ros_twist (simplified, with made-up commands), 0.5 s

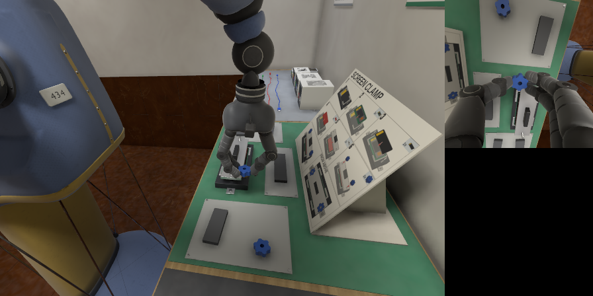R 620 -108 110, -6 -1 -100, -100 5 6, 22, tips 0 -22 176, 15 21 177, -15 24 178. Camera 625 -549 445, -11 84 -53, 99 9 -6

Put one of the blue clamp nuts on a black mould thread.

twist: {linear: {x: -0.020, y: 0.235, z: 0.000}, angular: {x: 0.00, y: 0.00, z: 0.50}}
gripper: {position: 0.007}
thumb: {thumb_x: 0.000, thumb_y: 0.000, thumb_z: 0.000}
index: {index_x: 0.000, index_y: 0.000, index_z: 0.000}
middle: {middle_x: 0.000, middle_y: 0.000, middle_z: 0.000}
